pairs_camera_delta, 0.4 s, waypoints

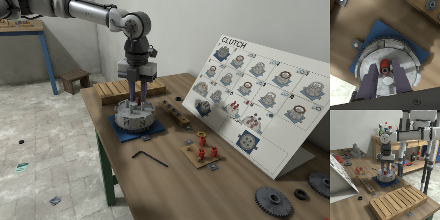R -89 -38 658, -5 86 51, 96 18 -21, 26. Base. Camera 392, 5 -86 -51

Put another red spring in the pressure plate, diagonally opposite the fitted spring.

position x=+12 y=-25 z=-23
